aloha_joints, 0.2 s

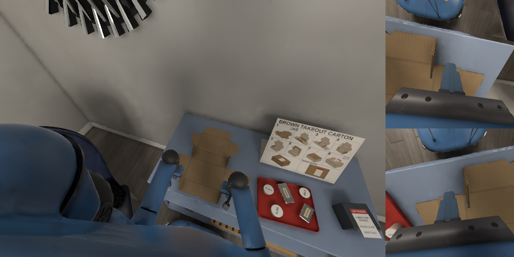R joints -27 -7 104 0 -97 26, 361 -75 862, 0 0 -100, -1 100 0, 0. L joints 2 -12 110 0 -97 -2, 359 227 864, 0 0 -100, -1 100 0, 0. Torso joints 782. Base. Head 20 52. Camera 100 26 1701, 58 21 -79, 34 -94 0
[0.040, -0.212, 1.912, 0.002, -1.700, -0.032, 0.00, -0.463, -0.117, 1.817, 0.001, -1.697, 0.453, 0.00, 0.782, 0.000, 0.000, 0.000, 0.352, 0.908]

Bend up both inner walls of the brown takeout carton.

[0.175, -0.133, 1.823, 0.001, -1.691, -0.168, 0.00, -0.312, -0.095, 1.780, 0.000, -1.682, 0.302, 0.00, 0.782, 0.000, 0.000, 0.000, 0.353, 0.908]
